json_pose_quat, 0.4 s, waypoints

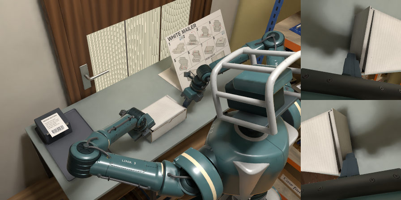R 416 -127 55, 15 33 -93, 8 -94 -32, 0. L 406 114 52, 17 -33 -93, -3 -94 33, 0. Base. Camera -208 584 1059, 54 -44 -72, -63 -78 1
{"right": {"position": [0.416, -0.127, 0.055], "rotation": [0.165, -0.983, -0.025, -0.082], "gripper": 0.000}, "left": {"position": [0.406, 0.114, 0.052], "rotation": [0.170, 0.982, -0.002, 0.086], "gripper": 0.000}, "base": [0.000, 0.000, 0.000]}

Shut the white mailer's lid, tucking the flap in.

{"right": {"position": [0.416, -0.129, 0.046], "rotation": [0.173, -0.981, -0.027, -0.084]}, "left": {"position": [0.406, 0.116, 0.044], "rotation": [0.178, 0.980, -0.004, 0.090]}}
